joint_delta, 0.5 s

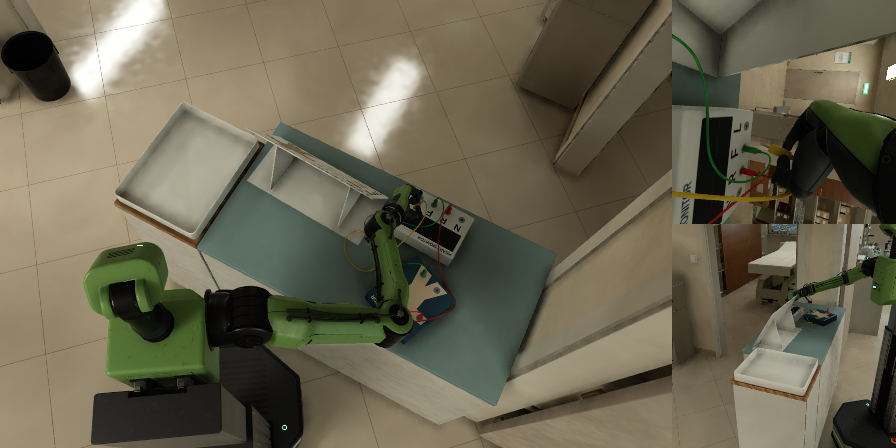R joints -13 65 91 -46 15, 450 -643 996, 3 -81 -58, 100 3 2, 1, tips 18 35 106, 19 56 108, 6 45 64, -10 43 56. Torso joints 800. Base. Camera -233 -281 2526, 39 -7 -92, -9 -100 3

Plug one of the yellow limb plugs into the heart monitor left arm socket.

R685346143992064499t501508496i501493496r500500500 B500500500
